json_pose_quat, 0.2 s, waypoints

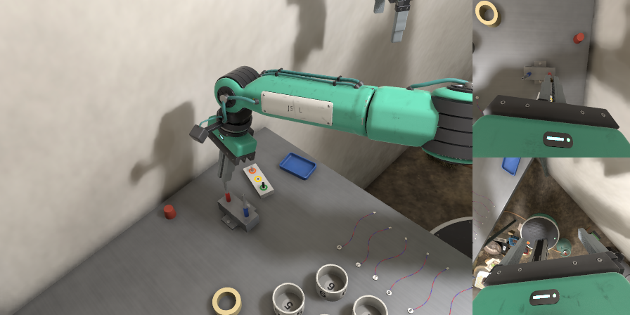R 435 -248 299, 0 0 -100, 0 -100 0, 110. L 824 -30 122, 26 13 -96, 50 -87 1, 5. Camera 765 568 818, 3 -68 -73, -99 7 -11
{"right": {"position": [0.435, -0.248, 0.299], "rotation": [0.000, -1.000, 0.000, 0.001], "gripper": 0.110}, "left": {"position": [0.824, -0.030, 0.122], "rotation": [0.031, -0.956, -0.254, -0.145], "gripper": 0.005}}

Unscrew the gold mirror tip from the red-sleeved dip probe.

{"right": {"rotation": [0.000, -1.000, 0.000, 0.000]}, "left": {"position": [0.824, -0.030, 0.123], "rotation": [0.032, -0.956, -0.254, -0.144], "gripper": 0.015}}
